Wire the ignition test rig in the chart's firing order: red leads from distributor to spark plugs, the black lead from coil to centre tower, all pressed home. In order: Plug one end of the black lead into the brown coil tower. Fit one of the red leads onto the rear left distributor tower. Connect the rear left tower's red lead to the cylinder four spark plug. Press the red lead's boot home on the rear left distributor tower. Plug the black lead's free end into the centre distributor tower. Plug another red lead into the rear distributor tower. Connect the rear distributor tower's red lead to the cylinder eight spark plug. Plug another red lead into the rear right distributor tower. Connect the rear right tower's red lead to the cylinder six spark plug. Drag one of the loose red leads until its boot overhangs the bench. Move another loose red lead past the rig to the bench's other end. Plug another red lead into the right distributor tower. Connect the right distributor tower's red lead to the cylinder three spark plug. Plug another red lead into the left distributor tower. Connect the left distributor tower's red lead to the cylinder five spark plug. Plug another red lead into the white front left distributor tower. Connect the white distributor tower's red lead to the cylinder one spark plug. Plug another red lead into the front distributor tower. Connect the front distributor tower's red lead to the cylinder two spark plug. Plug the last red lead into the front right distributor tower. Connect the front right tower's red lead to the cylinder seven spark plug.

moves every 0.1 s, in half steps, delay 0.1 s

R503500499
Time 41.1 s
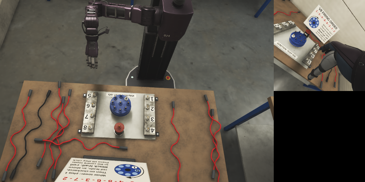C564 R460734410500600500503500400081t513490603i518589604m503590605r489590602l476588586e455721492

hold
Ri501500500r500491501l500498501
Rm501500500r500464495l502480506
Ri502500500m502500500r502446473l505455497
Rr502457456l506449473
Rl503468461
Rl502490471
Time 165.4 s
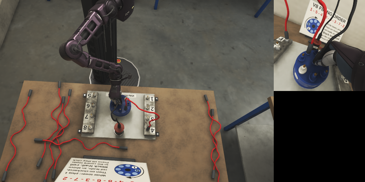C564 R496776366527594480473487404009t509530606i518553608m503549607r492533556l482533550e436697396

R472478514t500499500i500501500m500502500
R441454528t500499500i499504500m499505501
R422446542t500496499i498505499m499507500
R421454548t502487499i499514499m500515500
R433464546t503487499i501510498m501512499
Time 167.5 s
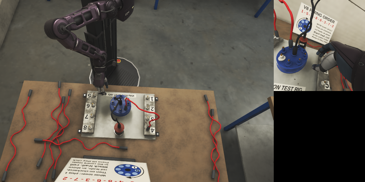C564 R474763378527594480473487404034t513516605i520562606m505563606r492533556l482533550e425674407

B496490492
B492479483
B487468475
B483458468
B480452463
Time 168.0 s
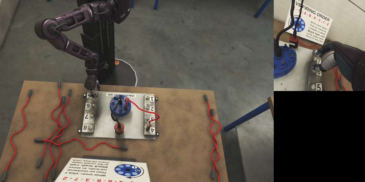C564 R459763372525594478468487406034t513516605i520562606m505563606r492533556l482533550e414674404

B479449460
B478447459
B479449460
B481454464
B484460469
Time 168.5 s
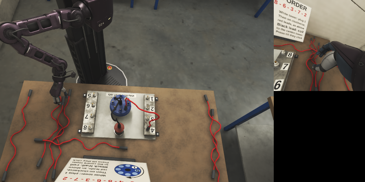C564 R410763358522594475454487412034t513516605i520562606m505563606r492533556l482533550e369674397

B487470476
B492480484
B496491493
hold
hold
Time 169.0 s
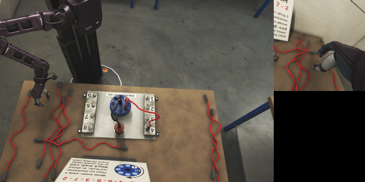C564 R395763356521594474449487415034t513516605i520562606m505563606r492533556l482533550e355674397

hold
hold
hold
hold
hold
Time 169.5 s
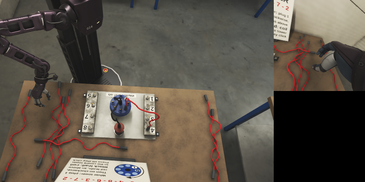C564 R395763356521594474449487415034t513516605i520562606m505563606r492533556l482533550e356674397

R489512462502500501500
R473526424
R464532400504502502500
R465532398504502502500
R466530401504502502500
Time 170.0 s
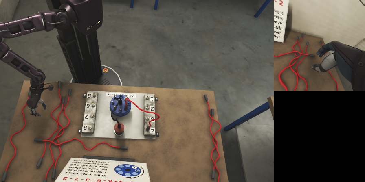C564 R389769339520595476449489415034t513516605i520562606m505563606r492533556l482533550e357678393

R465532403504502500500
R465534403
R466540406504500502500
R473560424504500502500
R483578451504502502500
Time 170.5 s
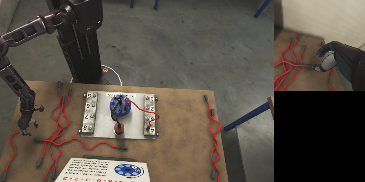C564 R381777317520596479448492415034t513516605i520562606m505563606r492533556l482533550e360687388

R493584477
R501574494501502503500
R501548503
R503524503
R501510503
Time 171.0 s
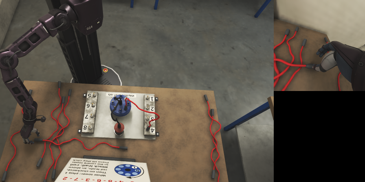C564 R379794313519596481448493415034t513516605i520562606m505563606r492533556l482533550e365703382

R500504500
hold
hold
hold
R501520503500498500500
R501540503500496500500
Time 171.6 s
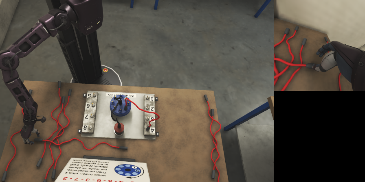C564 R379795312518596480448493415034t513516605i520562606m505563606r492533556l482533550e366705382

R502548501500496500500
R502540501
R502530501500498500500
R503522503
R501512503
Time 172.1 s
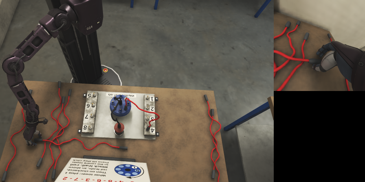C564 R379805312519596481450493414034t513516605i520562606m505563606r492533556l482533550e369712381

hold
R502502501
Rt499500500
hold
Rt499505500i500494500m500494500
hold
Ri500494500m500494500
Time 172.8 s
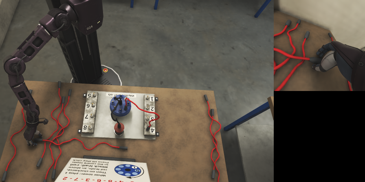C564 R379806313519596482450494414030t513517605i520559606m505560606r492533556l482533550e369713381

Rt499506500i500494500m500494500
Rt499506500i500494500m500494500
Ri500494500m500494500
Rt499502499i500494499m500499499
Ri500494499
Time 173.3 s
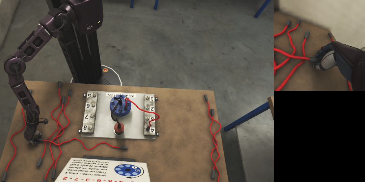C564 R379806313519596481450493414019t513521605i520551606m505553606r492533556l482533550e369713381

Ri500494500
hold
Rt500508499i499499499m500497499r500501499
Rt501515497i498496497m500494498r500500498l500500498
Rt502520494i498494496m499492497r500500497
